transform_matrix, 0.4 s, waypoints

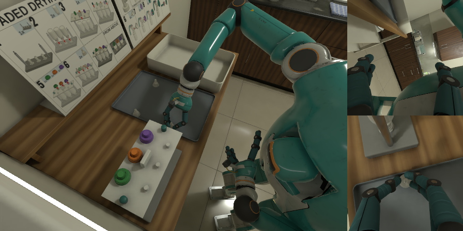R 426 -247 31, 33 39 -86, 76 -65 0, 11, tips 0 -17 145, 12 6 145, -12 16 146. L 159 -140 45, -31 -94 -12, -40 1 92, 126, tips 0 75 145, 12 -74 147, -12 -74 147. Base. Camera 472 116 630, -8 -56 -82, -100 8 4
right matrix: 0.559 0.762 0.328 0.426 0.656 -0.648 0.387 -0.247 0.507 -0.001 -0.862 0.031; gripper: 0.011; thumb: 0.000 -0.017 0.145; index: 0.012 0.006 0.145; middle: -0.012 0.016 0.146
left matrix: 0.865 -0.396 -0.309 0.159 -0.332 0.011 -0.943 -0.140 0.377 0.918 -0.122 0.045; gripper: 0.126; thumb: 0.000 0.075 0.145; index: 0.012 -0.074 0.147; middle: -0.012 -0.074 0.147
base: 0.000 0.000 0.000

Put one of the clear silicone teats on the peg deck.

right matrix: 0.608 0.710 0.356 0.438 0.615 -0.704 0.354 -0.246 0.502 0.004 -0.865 0.092; gripper: 0.000; thumb: 0.000 -0.014 0.144; index: 0.012 0.005 0.145; middle: -0.012 0.013 0.145
left matrix: 0.863 -0.403 -0.305 0.159 -0.326 0.018 -0.945 -0.140 0.386 0.915 -0.116 0.045
